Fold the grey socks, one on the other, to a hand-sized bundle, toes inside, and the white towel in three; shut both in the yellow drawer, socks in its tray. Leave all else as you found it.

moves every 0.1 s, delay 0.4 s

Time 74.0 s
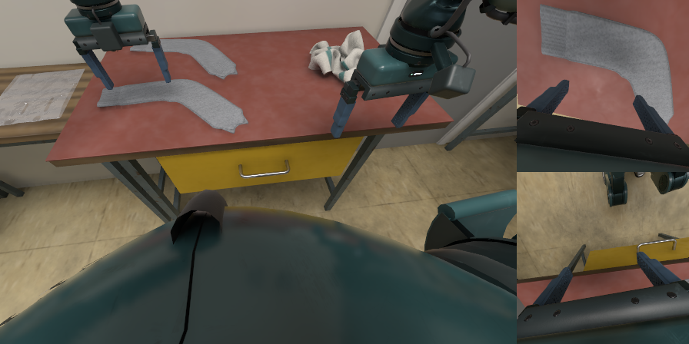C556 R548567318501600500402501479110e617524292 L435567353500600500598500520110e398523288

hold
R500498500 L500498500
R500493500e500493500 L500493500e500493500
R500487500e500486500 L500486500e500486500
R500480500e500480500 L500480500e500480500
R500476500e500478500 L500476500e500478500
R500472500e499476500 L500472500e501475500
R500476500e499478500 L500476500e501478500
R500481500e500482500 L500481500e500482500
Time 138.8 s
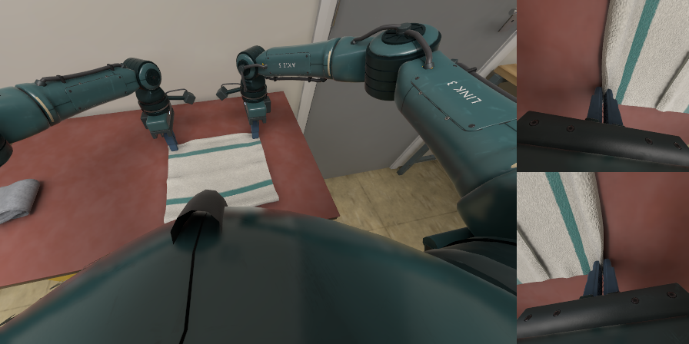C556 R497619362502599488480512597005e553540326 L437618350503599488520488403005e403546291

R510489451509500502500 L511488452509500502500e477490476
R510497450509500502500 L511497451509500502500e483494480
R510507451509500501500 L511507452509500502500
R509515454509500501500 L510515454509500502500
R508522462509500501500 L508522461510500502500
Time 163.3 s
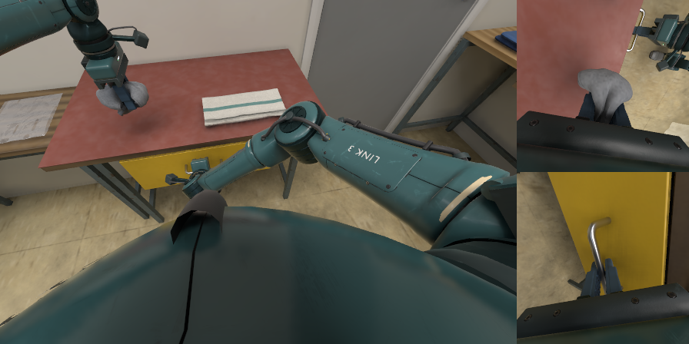C556 R454649351484565574486424564010e519564312 L418589362500600500521500402021e399530289

R507500455488500499500
R507500454487501499500
R507500454487501499500
R507500454487500499500
R507500453488500499500
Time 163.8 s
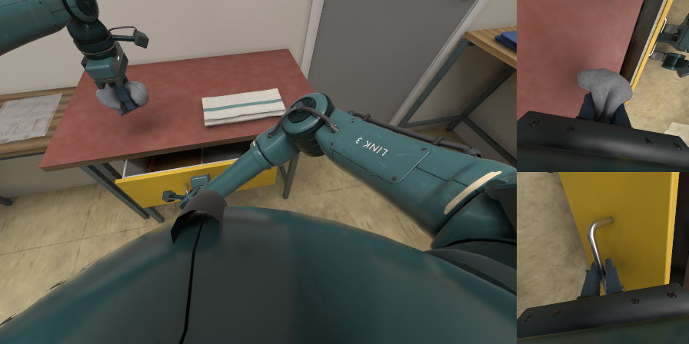C556 R458650331487578562483437576010e523562315 L418589362500600500521500402021e399530289

R507500454488500499500
R507501453488501499500
R506501454487501499500
R507501453487500499500
R506501457488500499500
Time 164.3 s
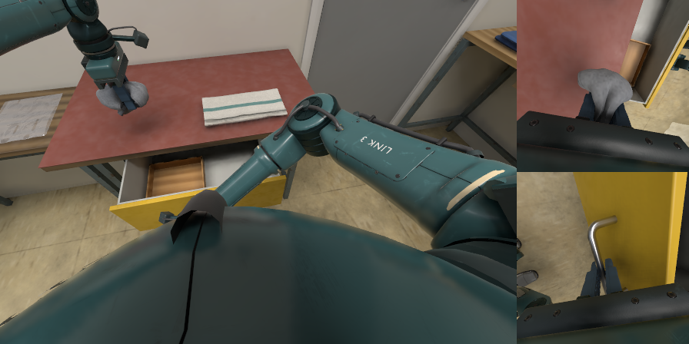C556 R463650308491589545481454587010e525563316 L418589362500600500521500402021e399530289

R505501462490500499500
R504502467491500500500
R504502470492500500500
R503501476494501500500
R501501486
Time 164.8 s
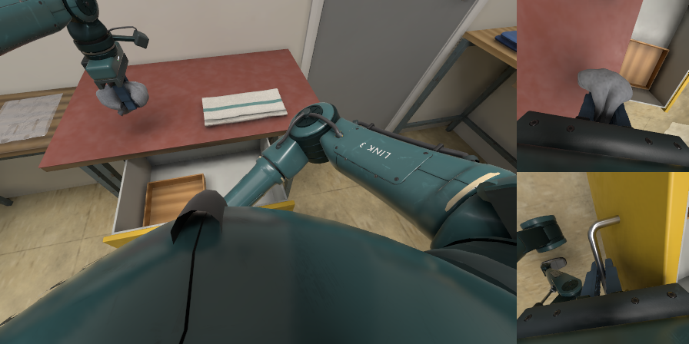C556 R467650287495596526479473594010e525566314 L418589362500600500521500402021e399530289

hold
hold
R498501498499501501516 L506509479
R498501497 L513518457
L516523444e463503469
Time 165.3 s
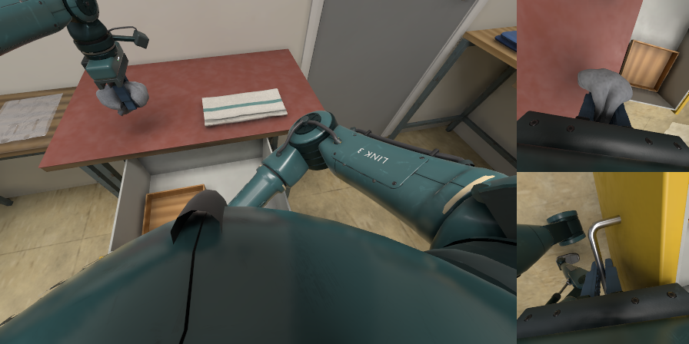C556 R469650277496598518478481596010e525569313 L418589362500600500521500402021e399530289

R500499500 L518523442e469502470
R502483498498505501500 L519524441
R502461495497512502500 L518525441
R503444496496516504500 L516529446
R505439499496517504529 L514534454
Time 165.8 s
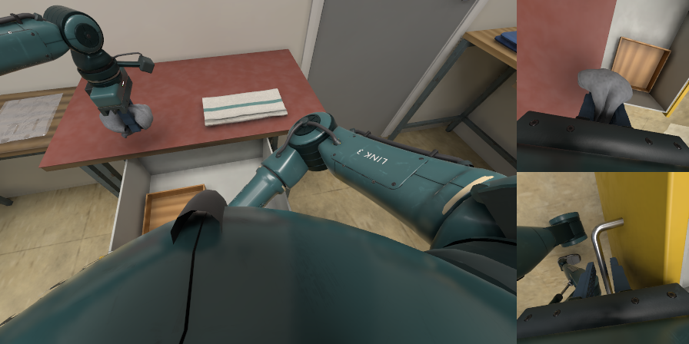C556 R469650276495598517479482596026e525570313 L423596345500600501521501402021e389531281

R515445513496517504500 L511542465e495514493
R526455527496517504500 L508549475
R535462539496517505500 L505556486
R539466543497516505500 L502562494
R539468545498516505500 L500565499
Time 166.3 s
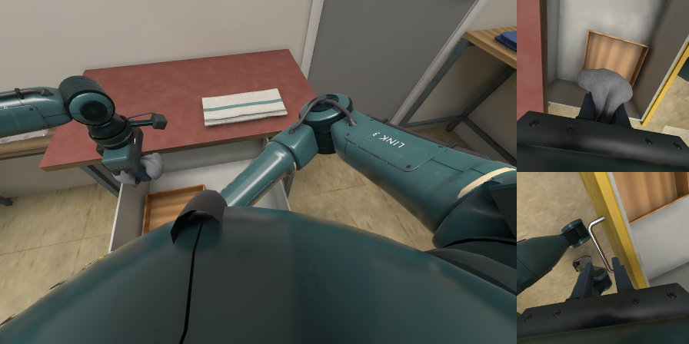C556 R471627275493599513502487599035e529563317 L431611318500600500521500402021e378536269

R539470546498516505500 L499565500e514532509
R537473548498516505500 L499559500e515528509
R536477550498516505500 L499552500e515526507
R533481553498517505500 L499544500
R531484555499516506500 L499535500
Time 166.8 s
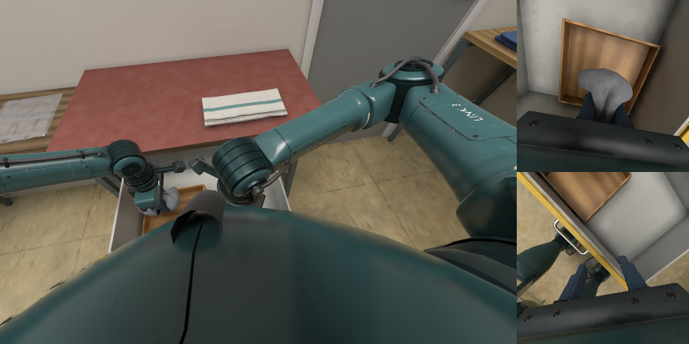C556 R489608296487599510532495595055e560553325 L433642313500600499521499402021e381549271

R529488558500516506500 L500521501
R528492561500516506500e530492483 L500508501
R526494562501516505500
R525495562501516505500
R525495562502516506500
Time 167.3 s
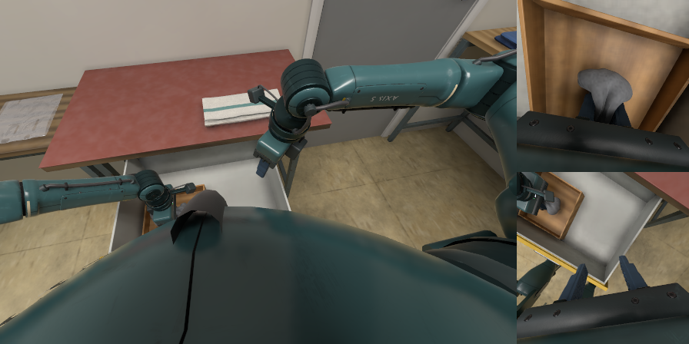C556 R507598323480597512558502581055e591545317 L433666313501600499521499402021e388563274

R525496563502516506500
R521499562502515505500 L500500500
R515503562502515505500
R505509562503516505500
R496514563504516505500
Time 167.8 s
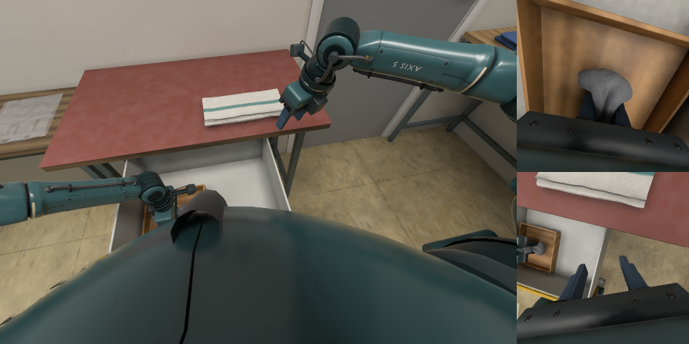C556 R520595355475595519579509561055e601543311 L433667313501600500521500402021e389564274

R489519563504516505500e460508521
R487521561504515504500
R490515542503510502500
R494507517502504501500
hold
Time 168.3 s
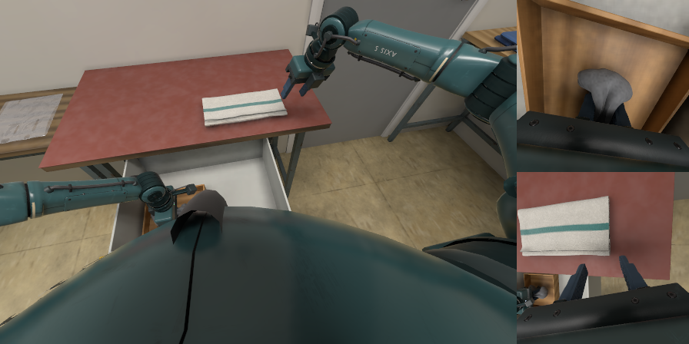C556 R524599388473591530591515538055e593546316 L433667313500600500521500402021e389564274

hold
hold
R499501500
R497508501 L500500500500500501540
R492525505501500500500 L500500500500500501540
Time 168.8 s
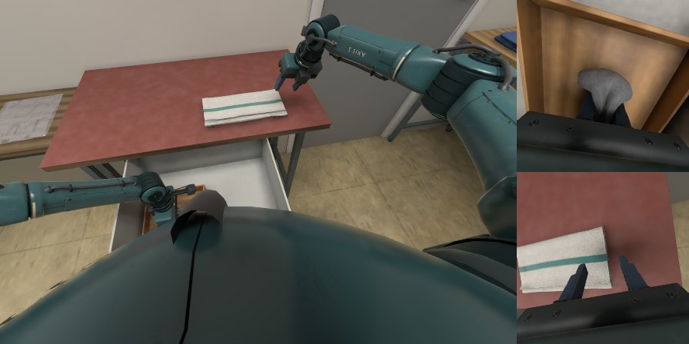C556 R521604402474590536595517527055e579549322 L433667313501600500521500402021e389564274

R488537506501500499500 L500495500500500500540
R492536504 L500481500500499500540
R497525502 L500467500501498500540
R500514501 L501461500500497500536
R498506500500500500460 L501458500500497500500e487475496
